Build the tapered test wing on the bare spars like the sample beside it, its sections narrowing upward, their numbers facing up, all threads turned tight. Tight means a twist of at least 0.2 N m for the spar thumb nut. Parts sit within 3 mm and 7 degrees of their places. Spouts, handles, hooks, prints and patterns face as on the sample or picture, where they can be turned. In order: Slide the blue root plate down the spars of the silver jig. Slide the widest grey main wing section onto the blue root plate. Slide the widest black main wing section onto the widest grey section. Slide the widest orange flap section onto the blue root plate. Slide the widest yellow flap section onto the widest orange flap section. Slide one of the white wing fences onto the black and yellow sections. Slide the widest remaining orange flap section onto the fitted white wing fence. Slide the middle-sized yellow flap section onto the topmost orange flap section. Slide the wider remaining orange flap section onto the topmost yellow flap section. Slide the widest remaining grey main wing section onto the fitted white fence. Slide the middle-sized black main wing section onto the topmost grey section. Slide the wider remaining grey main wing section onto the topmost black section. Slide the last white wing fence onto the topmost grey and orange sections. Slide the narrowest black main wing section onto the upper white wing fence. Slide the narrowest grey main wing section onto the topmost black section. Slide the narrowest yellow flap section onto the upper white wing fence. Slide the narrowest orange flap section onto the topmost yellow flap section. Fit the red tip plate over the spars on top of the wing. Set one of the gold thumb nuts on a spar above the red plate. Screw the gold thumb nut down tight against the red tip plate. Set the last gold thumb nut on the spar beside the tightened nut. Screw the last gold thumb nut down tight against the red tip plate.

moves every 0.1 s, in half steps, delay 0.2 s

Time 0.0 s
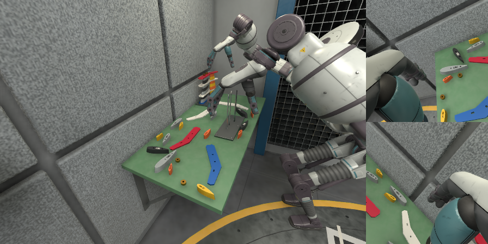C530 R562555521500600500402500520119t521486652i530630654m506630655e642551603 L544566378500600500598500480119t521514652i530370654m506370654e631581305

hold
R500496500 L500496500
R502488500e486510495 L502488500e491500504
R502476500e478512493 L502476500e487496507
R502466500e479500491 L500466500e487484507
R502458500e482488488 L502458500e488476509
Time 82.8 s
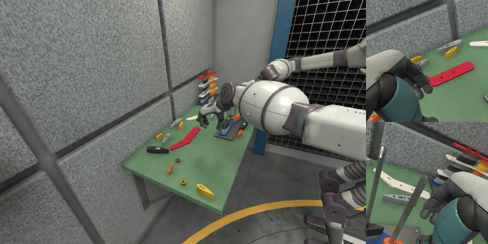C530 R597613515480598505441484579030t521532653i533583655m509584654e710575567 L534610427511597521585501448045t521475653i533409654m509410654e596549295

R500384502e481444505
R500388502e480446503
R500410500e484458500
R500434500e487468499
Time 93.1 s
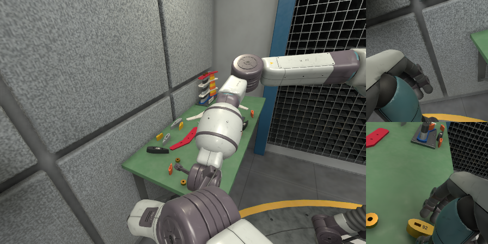C530 R516649365479596517565500576034t521531653i534585655m509585654e564544412 L483610304506597523596501471045t521475653i533409654m509410654e577549192

Rm500496500
Ri499498500m500499500
Rt501511497i499494498m500495498
Rt502522494i498489497m499490497
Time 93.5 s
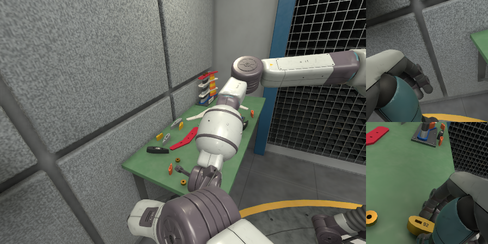C530 R517650366479596517565500576025t521535653i534580655m509581654e564545412 L483610304506597523596501471045t521475653i533409654m509410654e577549192

Rt500499501i500499501m500500501
Rt501498501i500500501m500502501
Rt502512496i499493497m500496498
Rt503528490i498487495m499488495
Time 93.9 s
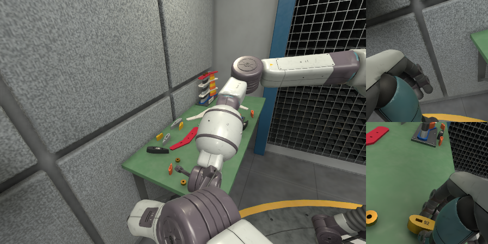C530 R517650365479596517565500576018t521539653i533578655m509578654e564545412 L483610304506597523596501471045t521475653i533409654m509410654e577549192

Rt504532487i498484494m499485494
hold
Rt504531488i498482494m499486495
Rm499486494
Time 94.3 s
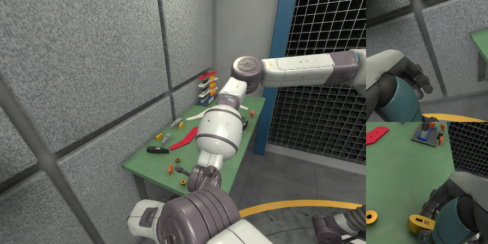C530 R517650365479596517565500576014t521542652i533577654m508577653e564545412 L483610304506597523596501471045t521475653i533409654m509410654e577549192

hold
R500498500
R500486500
R500468502500502502500
R506448515500520500500
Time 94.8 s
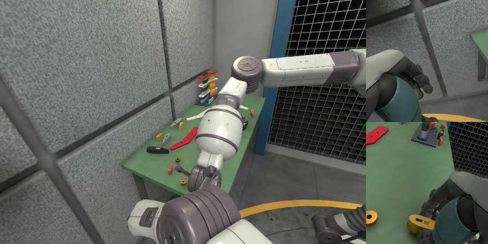C530 R517650365479596517565500576014t521542652i534577654m508577653e564545412 L483610304506597523596501471045t521475653i533409654m509410654e577549192

R512436532500538500500e509470537
R518434553500552500500e513472552
R522436569500562498500e519478567
R526440576500566498500e526482578
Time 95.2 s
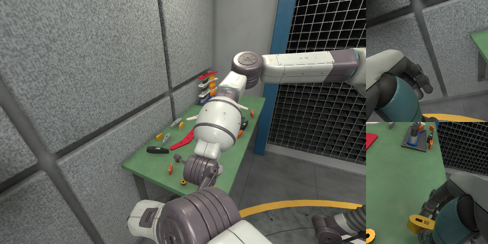C530 R518640369481596520575501566014t521542652i534577654m508577653e565540416 L483610304506597523596501471045t521475653i533409654m509410654e577549192

R524442576500566498500e531480581
R525446574500564498500e533464574
R525450572500566498500e536452569
R520448571500566500500e541458572
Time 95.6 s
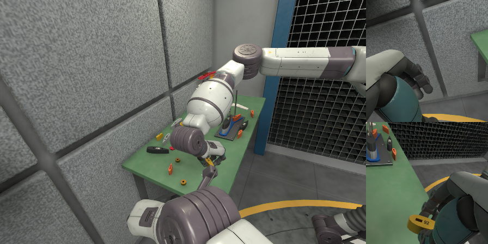C530 R524627384492596526597501525014t521542652i534577654m508577653e570535432 L483610304506597523596502471045t521475653i533409654m509410654e577549192

R521454573500566498500e548480581
R519456574500566498500e554482583
R519458576500566498500e558484582
R519458574498564499500
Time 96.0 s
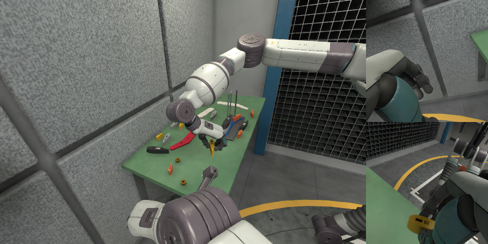C530 R529616399505596527597502477014t521542652i534577654m508577653e579527448 L483610304506597523596502471045t521475653i533409654m509410654e577549192

R518460572498564499500
R518462572500564500500
R517460572500564500500
R518462572498564500500
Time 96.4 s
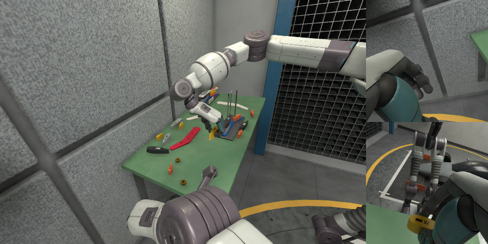C530 R534607414517596521575500434014t521542652i534577654m508577653e593524466 L483610304506597523596501471045t521475653i533409654m509410654e577549192

R519464574498564500500e588490570
R519464574500564500500e591484563
R518464572500564500500t503531487i497481493m500486494e594486559
R518464572498564500500e599492557
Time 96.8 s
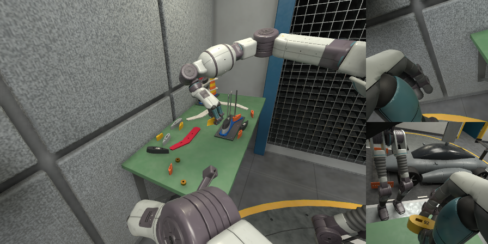C530 R538599429525596510536501407014t521542652i534577654m508577653e611523482 L483610304506597523596501471045t521475653i533409654m509410654e577549192

R517464574498564500500e599492549
R519468574500564500500e600496544
R518466572500564500500e606500541
R521466573500562502500e610498536
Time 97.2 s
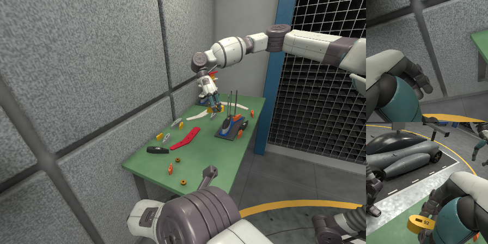C530 R542591444527596497488500401014t521542652i534577654m509577653e632520494 L483610304506597523596501471045t521475653i533409654m509410654e577549192

R521462575500562502500
R525470574500564500500
R525468574500564502500
R527470574500564502500
